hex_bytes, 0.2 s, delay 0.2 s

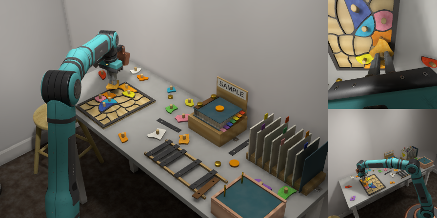R -289 1135 1827, 0 100 0, -82 0 58, 13. Base. Camera 1212, -2 58 81, 100 4 0

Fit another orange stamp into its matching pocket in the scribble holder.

7F27188278007FEB78FFF800800800
